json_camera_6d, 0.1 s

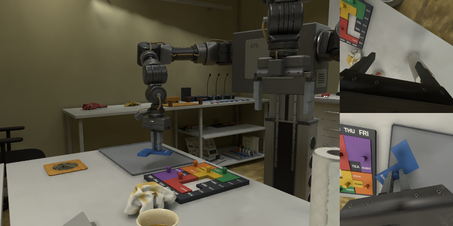R -51 135 1125, 2 99 13, -79 -7 60, 16. L 272 -15 688, 2 99 13, 70 8 -71, 110. Camera 1122, -2 -99 -13
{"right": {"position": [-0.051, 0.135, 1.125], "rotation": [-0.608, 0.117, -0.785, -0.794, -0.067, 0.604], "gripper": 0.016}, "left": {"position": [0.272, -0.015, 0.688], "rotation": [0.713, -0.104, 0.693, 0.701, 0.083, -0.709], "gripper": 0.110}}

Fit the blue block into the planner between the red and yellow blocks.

{"right": {"position": [-0.016, 0.139, 1.082], "rotation": [-0.422, 0.129, -0.898, -0.907, -0.040, 0.420], "gripper": 0.000}, "left": {"position": [0.272, -0.015, 0.688], "rotation": [0.712, -0.105, 0.695, 0.702, 0.083, -0.707], "gripper": 0.110}}
